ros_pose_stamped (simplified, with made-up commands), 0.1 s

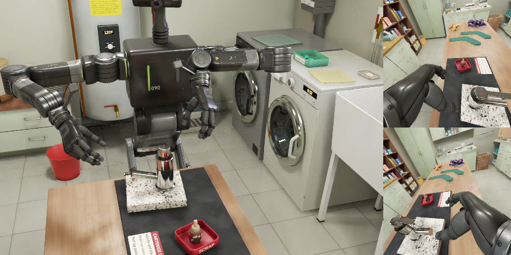R 478 -292 205, 16 75 -64, 98 -21 0, 80, tips 15 -1 124, 24 94 126, 7 94 125, -10 40 66, -22 39 60. L 471 5 239, 13 -41 -90, -92 -39 4, 79, tips 15 0 125, 23 -94 126, 6 -94 126, -10 -40 66, -21 -39 60. Base. Camera 1572 -306 850, -85 24 -47, 27 96 0
right_pose: {position: {x: 0.4782, y: -0.2922, z: 0.2048}, orientation: {x: -0.707, y: -0.567, z: -0.328, w: 0.266}}
right_gripper: {position: 0.0799}
right_thumb: {thumb_x: 0.0151, thumb_y: -0.0011, thumb_z: 0.1244}
right_index: {index_x: 0.0235, index_y: 0.0936, index_z: 0.1260}
right_middle: {middle_x: 0.0065, middle_y: 0.0940, middle_z: 0.1255}
right_ring: {ring_x: -0.0100, ring_y: 0.0402, ring_z: 0.0663}
right_little: {little_x: -0.0217, little_y: 0.0391, little_z: 0.0596}
left_pose: {position: {x: 0.4709, y: 0.0050, z: 0.2393}, orientation: {x: 0.816, y: -0.534, z: 0.173, w: 0.141}}
left_gripper: {position: 0.0791}
left_thumb: {thumb_x: 0.0148, thumb_y: 0.0004, thumb_z: 0.1248}
left_index: {index_x: 0.0235, index_y: -0.0939, index_z: 0.1257}
left_middle: {middle_x: 0.0064, middle_y: -0.0936, middle_z: 0.1257}
left_ring: {ring_x: -0.0097, ring_y: -0.0400, ring_z: 0.0659}
left_little: {little_x: -0.0213, little_y: -0.0390, little_z: 0.0596}
base: {forward: 0.0000, left: 0.0000, turn_left: 0.000}

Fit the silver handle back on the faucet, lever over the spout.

right_pose: {position: {x: 0.4782, y: -0.2921, z: 0.2049}, orientation: {x: -0.707, y: -0.567, z: -0.328, w: 0.266}}
right_gripper: {position: 0.0797}
right_thumb: {thumb_x: 0.0152, thumb_y: -0.0011, thumb_z: 0.1245}
right_index: {index_x: 0.0235, index_y: 0.0938, index_z: 0.1259}
right_middle: {middle_x: 0.0065, middle_y: 0.0942, middle_z: 0.1255}
right_ring: {ring_x: -0.0100, ring_y: 0.0402, ring_z: 0.0665}
right_little: {little_x: -0.0215, little_y: 0.0391, little_z: 0.0596}
left_pose: {position: {x: 0.4678, y: 0.0365, z: 0.2384}, orientation: {x: 0.783, y: -0.550, z: 0.226, w: 0.182}}
left_gripper: {position: 0.0795}
left_index: {index_x: 0.0234, index_y: -0.0942, index_z: 0.1257}
left_middle: {middle_x: 0.0063, middle_y: -0.0939, middle_z: 0.1257}
left_ring: {ring_x: -0.0097, ring_y: -0.0400, ring_z: 0.0655}
left_little: {little_x: -0.0211, little_y: -0.0391, little_z: 0.0597}
